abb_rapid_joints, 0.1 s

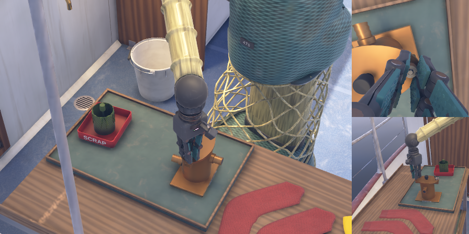R joints 131 -8 47 71 149 70 155, 783 222 1016, 0 1 -100, 97 -25 0, 13. Torso joints 517. Camera 1634 905 2259, -53 -46 -71, -66 75 1
MoveAbsJ [130.8,-7.7,46.8,70.9,148.9,69.6,155.0], vmax, fine, tool0;
g_MoveTo 12.6;
Set_torso [516.8];

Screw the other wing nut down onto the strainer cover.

MoveAbsJ [132.1,-9.3,44.0,70.7,152.7,68.6,168.7], vmax, fine, tool0;
g_MoveTo 0.0;
